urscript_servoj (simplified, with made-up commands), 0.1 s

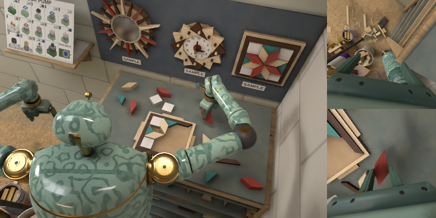R joints 116 72 -110 94 -118 103 -63, 480 -455 124, 0 -1 -100, 79 -61 1, 38. L joints 112 74 -97 123 133 -113 86, 402 336 155, 1 0 -100, 0 -100 0, 110. Torso joints 287. Base. Camera -289 -239 1136, 61 1 -79, 2 -100 1
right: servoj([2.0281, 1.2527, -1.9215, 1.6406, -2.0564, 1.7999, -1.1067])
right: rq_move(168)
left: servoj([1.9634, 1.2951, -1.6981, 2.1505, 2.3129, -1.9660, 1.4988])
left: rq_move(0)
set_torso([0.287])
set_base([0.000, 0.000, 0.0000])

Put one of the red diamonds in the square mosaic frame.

right: servoj([2.0597, 1.2312, -1.9407, 1.8010, -2.0345, 1.7865, -1.0025])
right: rq_move(255)
left: servoj([1.9672, 1.2954, -1.6970, 2.1510, 2.3172, -1.9697, 1.5010])
set_torso([0.286])
set_base([0.000, 0.000, 0.0002])
